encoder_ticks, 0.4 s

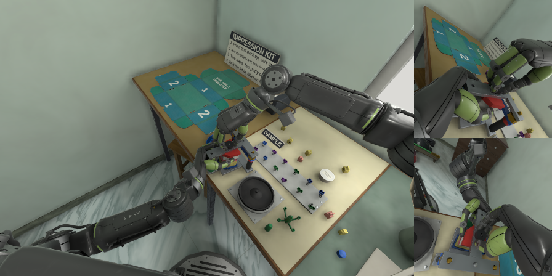R joints 82 24 -85 84 113 -70 -58, 446 5 118, 0 -1 -100, -39 92 -1, 17, tips 15 30 124, 24 63 125, 6 63 125, -10 42 56, -22 42 51. L joints 9 30 -55 120 -44 -46 151, 441 12 75, 55 -81 -20, -82 -57 0, 28, tips 14 -17 124, 14 -75 125, 6 -45 63, -10 -43 56, -22 -42 51. Torso joints 445. Base. Camera 98 14 559, 63 11 -77, 17 -98 0
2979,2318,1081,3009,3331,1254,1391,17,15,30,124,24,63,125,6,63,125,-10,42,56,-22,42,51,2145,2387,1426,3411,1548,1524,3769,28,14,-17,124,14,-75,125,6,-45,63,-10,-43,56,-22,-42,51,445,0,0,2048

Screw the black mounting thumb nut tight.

2994,2375,1052,3114,3240,1383,1637,2,17,52,117,22,52,122,6,53,121,-11,43,56,-21,41,51,2144,2387,1426,3408,1546,1524,3770,13,14,-46,117,18,-47,117,6,-45,63,-11,-42,56,-22,-42,51,445,0,0,2048
